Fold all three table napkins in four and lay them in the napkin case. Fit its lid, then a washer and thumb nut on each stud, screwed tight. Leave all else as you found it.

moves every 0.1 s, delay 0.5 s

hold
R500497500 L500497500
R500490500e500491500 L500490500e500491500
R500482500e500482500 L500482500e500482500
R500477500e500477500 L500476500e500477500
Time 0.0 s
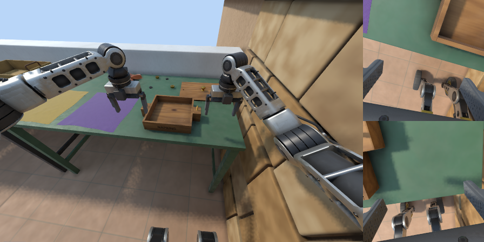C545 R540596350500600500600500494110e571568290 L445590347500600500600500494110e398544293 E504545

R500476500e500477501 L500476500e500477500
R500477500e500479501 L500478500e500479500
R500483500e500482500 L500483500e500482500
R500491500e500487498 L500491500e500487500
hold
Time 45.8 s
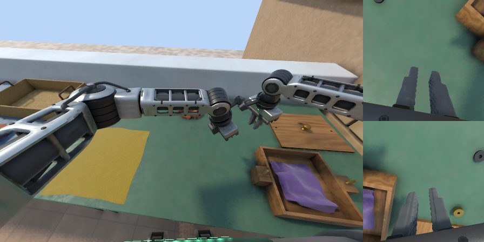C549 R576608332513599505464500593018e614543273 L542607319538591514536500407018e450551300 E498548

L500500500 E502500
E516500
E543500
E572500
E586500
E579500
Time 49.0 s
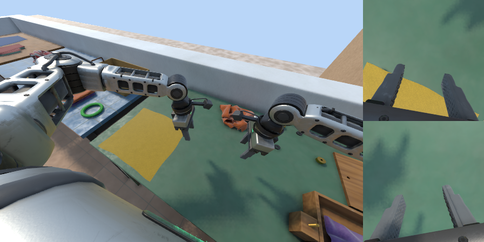C549 R550608305490599507532496595054e607553251 L500608325521598496469503405054e418542319 E523548

R450500512502506506500e470505521 L442501525502506505500e477492481
R450500512502506506500 L442500526502506505500
R452501512502506506500 L442500526501506505500
R455507511502505505500 L443502526501505505500
R459515510501503504500 L445506525502505504500
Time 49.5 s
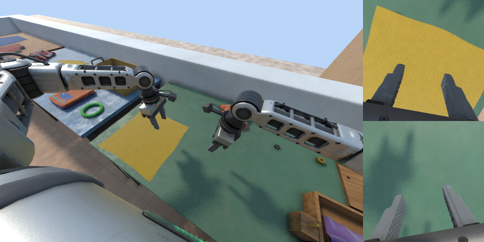C549 R522608311480597512543498590054e593559264 L468608339512599497459502409054e399539308 E523548

R464524508501502503500 L450516522502504504500
R469530507 L456526519501503503500
R476532506 L465535516
R482528505 L473539513
R488520503 L482531508
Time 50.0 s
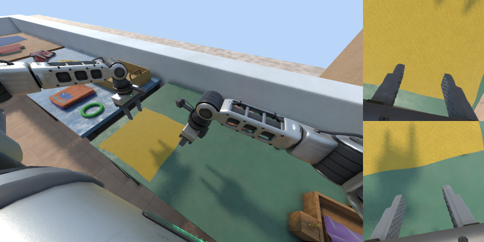C549 R497611318472595517551500586054e574563272 L436610354503600499450501414054e390538300 E523548

R493512502 L490519505e505503505
R497506500 L496509502
hold
hold
hold
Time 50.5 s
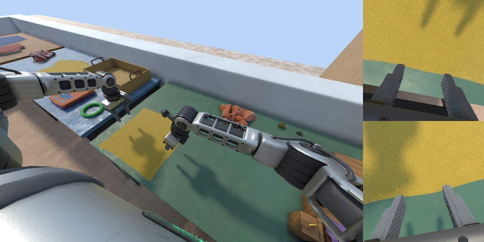C549 R484626321471594518552500585054e561570273 L418627361501600499448500415054e392542301 E523548

R501506500 L500505500
R501513501 L499512500
R500521501 L499520499
R500525500 L499525499
R501522500e496506497 L499522499
R500516500 L500515500
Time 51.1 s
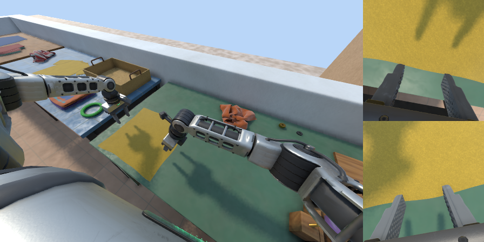C549 R483628321471594518552500585054e560571272 L417629362501600500448500415054e393542302 E523548

R500509500 L500509500
R500506500 L500505500
hold
hold
hold
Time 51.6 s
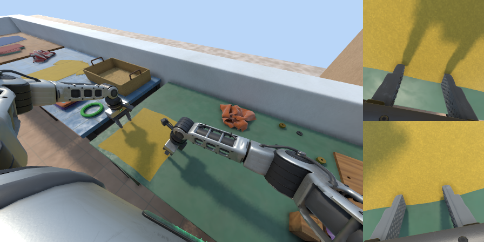C549 R484639321471594518552500585054e558574270 L416640362501600499448500415054e396547304 E523548

R500502500500500500493 L500501500500500500493
hold
R501502500500500500493
L500501500500500500493
R501502500500500499493
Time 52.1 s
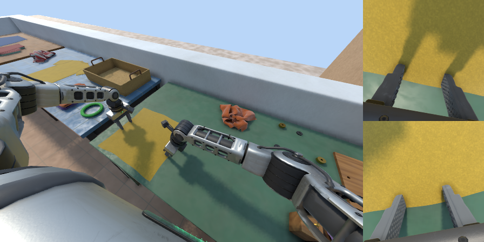C549 R483640321471594518552500586054e557575270 L416641362501600500448500415054e397547305 E523548

L500501500500500500493
R500502500500500500493
L500501500500500500493
R501502499499500500493
L499501500500500500493
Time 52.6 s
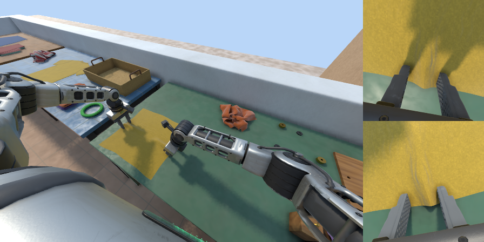C549 R483640321470594518552500586033e557575270 L417641362500600500448500415040e397547305 E523548

R501502500500500499493
L500501500500499500493
R500502500500500499496
L500501500500500500496
R500502499499500500497
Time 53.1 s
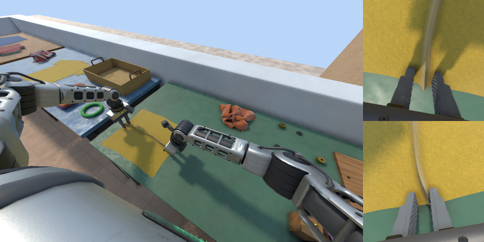C549 R483640321470594518552500586019e557575270 L417641362500600500447500415019e396547305 E523548

L500501500500500500497
hold
hold
R501502500500500500497
hold
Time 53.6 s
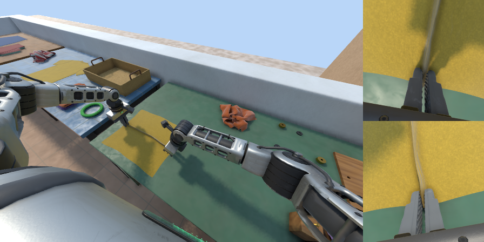C549 R483640321471594518551500586002e557575270 L417641362500600500448500415006e396547305 E523548

L500501500500500500504
R501502499500501500504
hold
hold
R500502500499500499500
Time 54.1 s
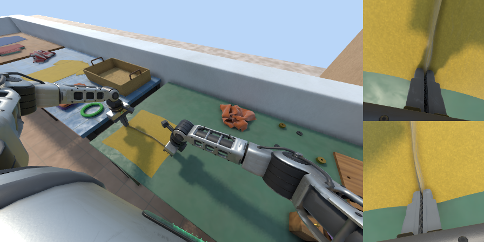C549 R483640321470594518551500586002e557575270 L417641362500600500448500415002e396547305 E523548

hold
hold
R501497499500500500490 L500497500499500500490
R501491499 L501491500
R505481497 L505481497
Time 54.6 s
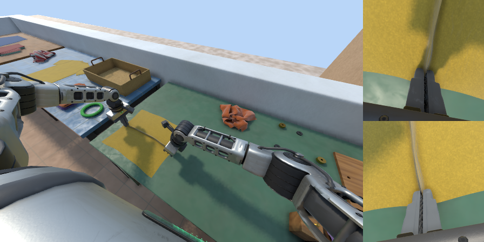C549 R483640321471594518552500585002e557575270 L417641362500600500448500415002e396547305 E523548

R511474492 L511473492
R522469484 L521469485
R531468478 L531468479
R536469474e546486491 L536468474
R538469472 L538469472
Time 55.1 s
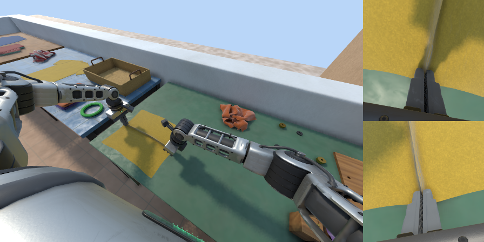C549 R484638321471594518552500585002e558574270 L417639361500600499448500415002e396546304 E523548

R539469472 L538469472
R539468472 L538469472e500493501
R539468472 L539469473e503492505
R539469471 L539469473e506494508
R539469472 L539469472e508494511
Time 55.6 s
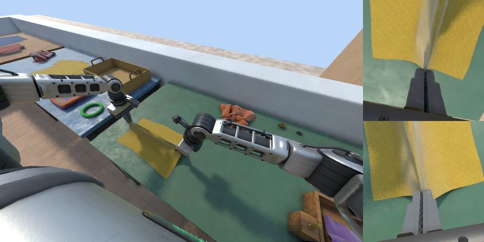C549 R501619308471594519552499585002e582567267 L434620349500600500448500415002e389539298 E523548

R539469472 L539469472
R538470473 L538470473
R537474476 L537474476
R532487486 L533488487
R527504499 L528504499
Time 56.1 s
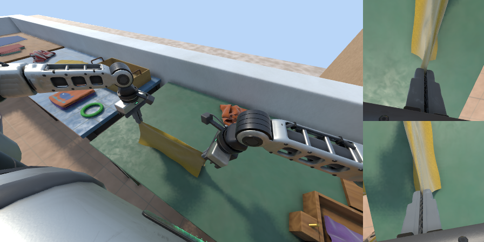C549 R522602293471594519552499585002e604558253 L455602334500600500448500415002e392536301 E523548

R521521513499500500500 L522522513
R518533522 L518534523499501500500
R517537527499500501500 L517538528499501501500e525511515
R517537529498500501500 L518537529498500501500
R518537530498500501500 L518537529498500501500
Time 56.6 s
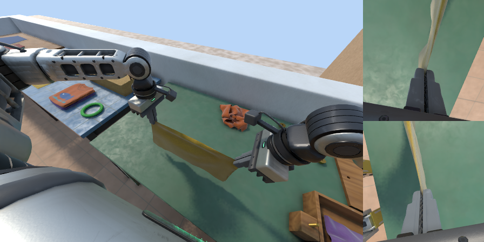C549 R540592284471594518552500585002e617551236 L473593325500600500448500415002e403534311 E523548

R518537530498501501500 L518538529498500501500
R518537529498501501500 L518538530498500501500
R517537529498500502500 L518537530498500501500
R517536529498500502500 L517536529498500501500
R516534528498500501500 L516535528498500502500
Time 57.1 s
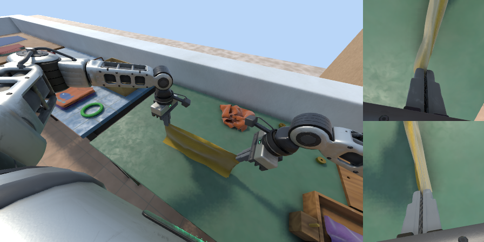C549 R550612298469594515552504586002e614558235 L483613339498600496448495415002e417541319 E523548

R514529523497500501500 L514530524498500502500
R511523517497500501500 L511523518498500501500
R506514511498501501500 L507514511498500501500
R503507506 L504508506
R503505502499500500500
